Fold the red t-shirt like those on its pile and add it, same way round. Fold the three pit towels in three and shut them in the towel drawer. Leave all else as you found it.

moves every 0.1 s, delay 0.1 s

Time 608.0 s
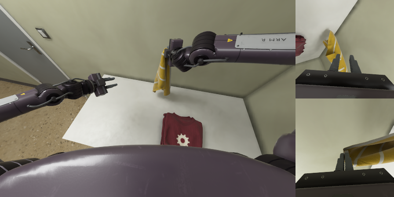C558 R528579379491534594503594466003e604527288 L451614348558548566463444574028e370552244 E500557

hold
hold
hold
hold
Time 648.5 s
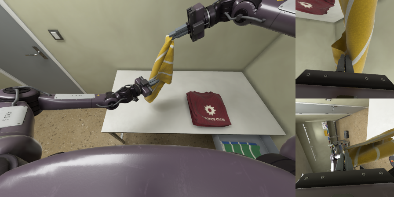C558 R524557362410545498545590498003e609524281 L514613352579514560442487580002e395572286 E500557

R507503502499514498500 L481498503502498512500e491481497
R507504500499514498500 L482497502502499512500
R506504500499513498500 L482496502502499512500
R506503500499513498500 L482496502501498512500
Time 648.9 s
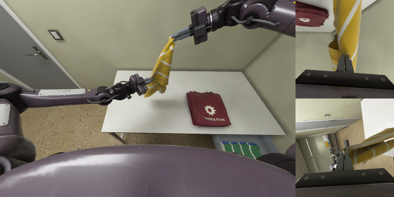C558 R527559364414547517545588485003e615524273 L505612353573528562444473578002e389563283 E500557

R506504500499514498500e508508492 L482495502501498512500
R506505500499514498500e508509492 L482494502502499512500
R506507500498514498500e506505493 L483494503502499512500
R505506500499513499500e504502494 L483493503502498512500
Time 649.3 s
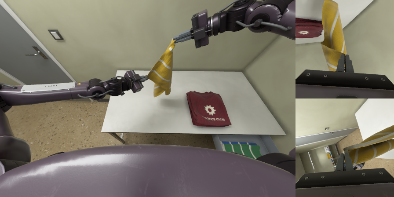C558 R530561365421550534544586474003e619527268 L497610355565539565448461576002e386556280 E500557

R505507500499513498500 L483493503502498512500
R505507500499514498500 L483493503501498512500
R504508500499514498500 L484492503501498512500
R504509499498514498500 L484491503502498512500
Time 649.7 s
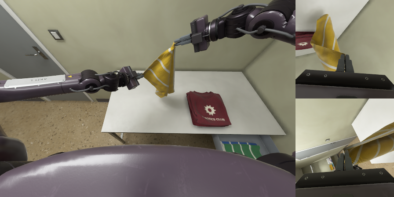C558 R533565365431553549539585464003e621528265 L490607357555549567454450574002e384551279 E500557

R503509499498514498500 L485490503502498512500
R503510500499513498500 L486490503501499512500e504484504
R503510500499513498500 L486490503501499512500
R503511499499514498500 L486490504502498512500
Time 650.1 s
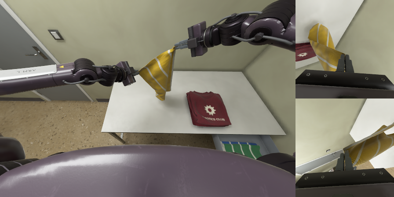C558 R534569366442556559534583455003e622528264 L484603358546556569461442572002e385546279 E500557

R501510499499514498500 L487489504502498512500
R500511499498513498500 L487488503502498512500
R500512499498513498500e493498513 L487488504502498512500
R499513499499514498500e492497514 L489488504502498512500
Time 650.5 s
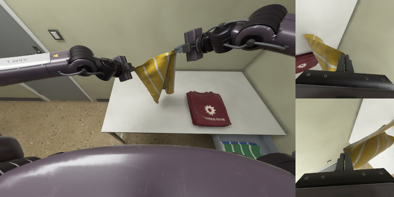C558 R535575366459559569525580446003e620527268 L478598361532561572472433569002e387539281 E500557

R500513499499514498500e488493516 L489488504501498512500
R500513498499514498500e486490517 L490488503501498512500
R498513498499514498500e482489520 L491487503502498512500
R497514499498514498500e478489523 L491486504502498513500
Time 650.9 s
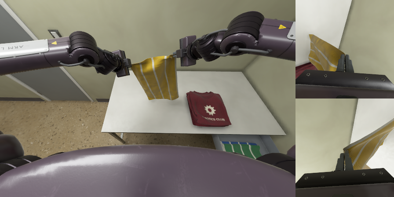C558 R535581366474561575516579441003e616524272 L474594362520564574482428567002e390535283 E500557

R496514499498513498500e475489524 L492487504502499512500
R496513499499513498500 L493487504502499512500
R496513499499514498500 L492486504502498512500
R496512498499513498500 L493487503501498511500
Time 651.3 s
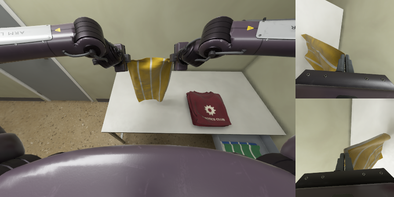C558 R533587366491563577506577437003e606519282 L471588365506565576494424565002e396528287 E500557

R497507498499508499500 L496492501501499507500
hold
L501498498
hold
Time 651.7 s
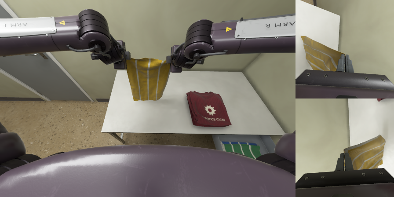C558 R533590366500564577500577436003e598518287 L469585366500564577500423564002e401525288 E500557

hold
hold
hold
hold
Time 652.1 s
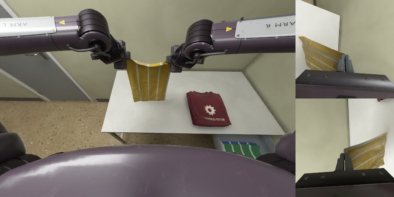C558 R532590366500564577500577436003e598518288 L469585366500564577500423564002e401525289 E500557

hold
hold
hold
L500499498
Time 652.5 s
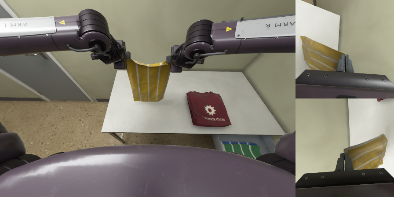C558 R533590366500564577500577436003e598518288 L469585366500564577500423564002e401525288 E500557

hold
hold
hold
hold
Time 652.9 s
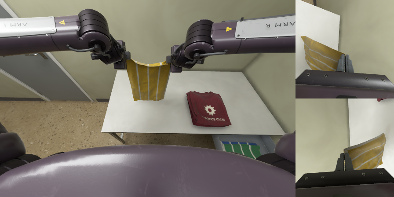C558 R533590366500564577500577436003e598518288 L469585366500564577500423564002e401525288 E500557

hold
hold
hold
hold
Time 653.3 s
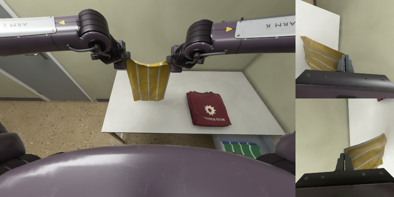C558 R533590366500564577500577436003e598518288 L469585366500564577500423564002e401525288 E500557

hold
hold
hold
hold
hold
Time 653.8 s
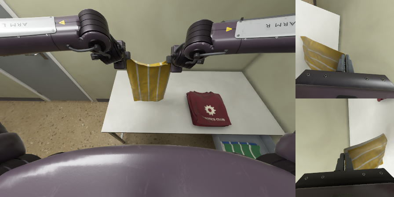C558 R533590366500564577500577436003e598518288 L469585366500564577500423564002e401525288 E500557

hold
hold
hold
hold
R501499509501500500500 L499499509501500500500
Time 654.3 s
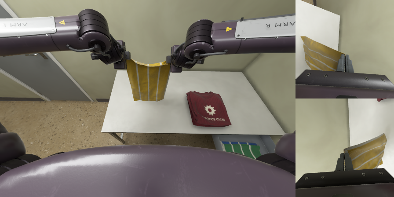C558 R533590366500564577500577436003e598518288 L469585366500564577500423564002e401525288 E500557

R502499520502500500500 L499499519502499500500e506501505
R502500524503500500500 L499499523502499500500
R502499524503499500500e495504506 L499498523502500501500
R502499523503499500500e494503506 L498498522503500500500
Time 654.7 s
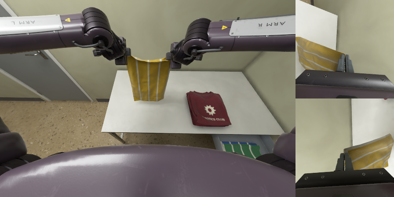C558 R533590375500562578501578438003e597519289 L469585374499562578499422562002e402525290 E500557

R501498522 L498498521503500500500
R500499522503500500500 L499499521503500500500
R500499522504500501500 L499500522503500500500
R501501523503500501500 L499502523503500500500
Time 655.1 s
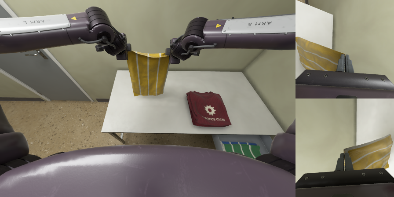C558 R534590387499558581501581442003e594522292 L468585386499559581499419559002e405527293 E500557

R501501524503500500500 L500501523504500500500
R500501523503500500500e488505509 L500500523504500500500e510502507
R499500522504499500500e487504509 L500500522503500500500
R500499522504500500500 L499499522503500500500
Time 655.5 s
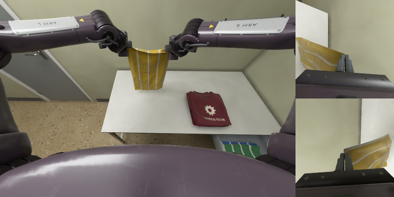C558 R533591398499555584501584445003e590523295 L468586397498555583499417555002e409529295 E500557

R500500522503500500500 L499501522504500500500
R500500523503500500500 L500501523504500500500
R500501523503500500500 L500501523503500500500
R500501523503500500500 L500500523503500500500
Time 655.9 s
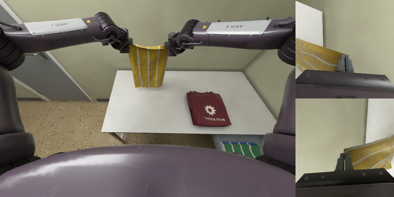C558 R533592409499551586501586449003e585527299 L467586408498551586499414551002e413531298 E500557

R501500522504500500500 L499501522504500500500
R500500522504500500500 L499500521504501500500
R500500522504500500500e487518510 L499501521503500500500e518507509
R499502521503500500500 L500502522503500500500e521509510
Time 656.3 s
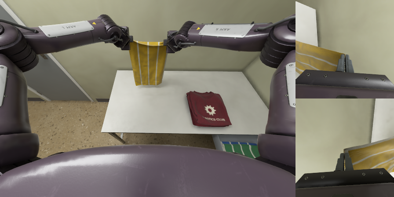C558 R533592419499547588501588453003e582530301 L467587417498548588499412548002e416534300 E500557

R501504522503500501500 L500503522504500500500e520512509
R500504522504500501500 L500504522504500500500e522513509
R500503522504500500500 L499503522504500500500
R500503522504500500500 L500503521503500500500
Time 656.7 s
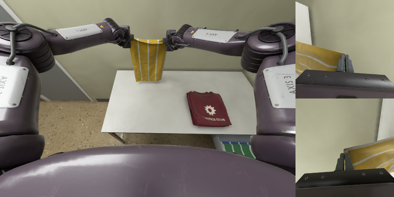C558 R533595431499542591500591458003e573539306 L467589430498543590500410543002e426539304 E500557

R500503521503500500500 L499503521503500500500
R500503521503500500500 L500504522504500500500
R500503519504500500500 L500504520504500500500
R500502510 L500501510
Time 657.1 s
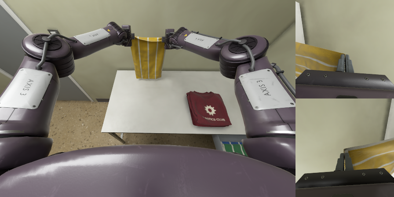C558 R533596440499539592500592461003e566545308 L467592439498539592500408539002e434544307 E500557

hold
R500497495
hold
hold
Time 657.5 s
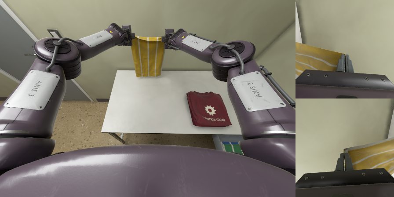C558 R533597442499537593500593463003e562549308 L467591441498538593500407538002e437547307 E500557

hold
hold
R500500496 L499500496
hold
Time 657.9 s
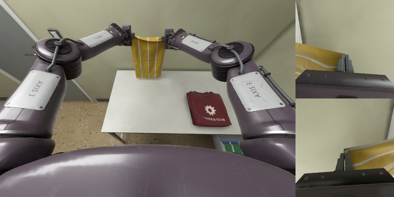C558 R533597442499537593500593463003e562549308 L467592441498538592500408538002e437547307 E500557

hold
R501498495
hold
hold
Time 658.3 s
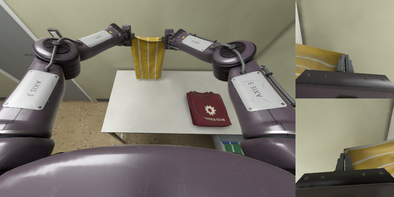C558 R533597442499537593500593463003e562549308 L466592441498538593500407538002e437547307 E500557

hold
hold
hold
hold
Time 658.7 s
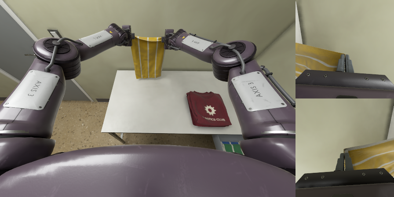C558 R533597442499537593500593463003e562549308 L466592441498538592500408538002e437547307 E500557

hold
hold
hold
hold
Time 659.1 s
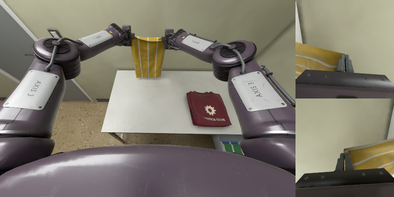C558 R533597442499537593500593463003e562549308 L466592441498538592500407538002e437547307 E500557

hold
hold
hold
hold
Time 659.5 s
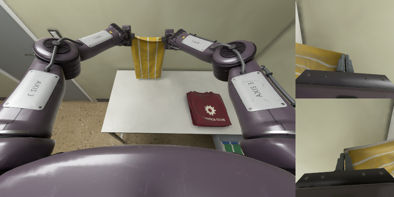C558 R533597442499537593500593463003e562549308 L466592441498538592500408538002e437547307 E500557

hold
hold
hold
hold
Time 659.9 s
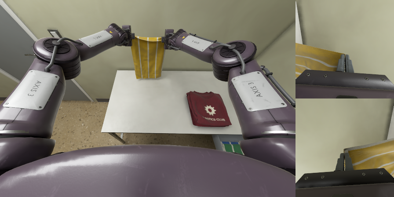C558 R533597442499537593500593463003e562549308 L466592441498538592500408538002e437547307 E500557

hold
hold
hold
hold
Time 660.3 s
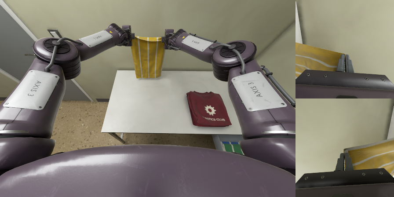C558 R533597442499537593500593463003e562549308 L466592441498538592500408538002e437547307 E500557

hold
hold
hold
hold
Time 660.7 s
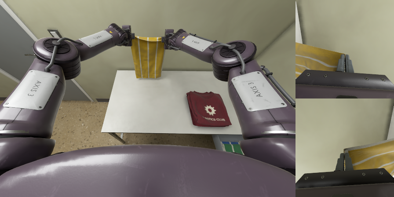C558 R533597442499537593500593463003e562549308 L466592441498538592500408538002e437547307 E500557

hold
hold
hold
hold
